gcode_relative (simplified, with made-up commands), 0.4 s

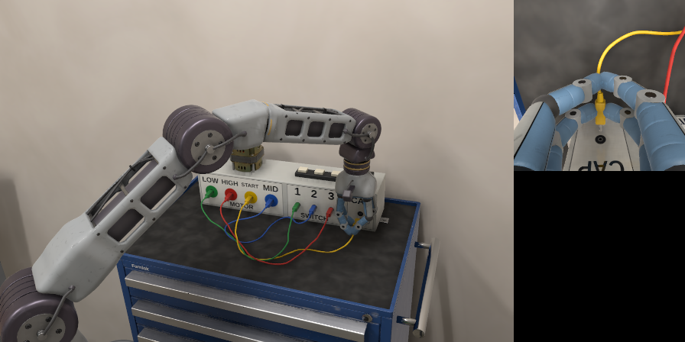R 847 -439 53, -1 0 -100, -3 100 0, 0, tips 18 -2 146, 18 6 149, -18 11 146, -18 -10 146. Camera -199 -690 737, 81 39 -44, 40 -91 -6

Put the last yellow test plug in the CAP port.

G91 G1 X13.1 Y-0.7 Z-0.1 A0.0 B0.0 C0.3 S0.0
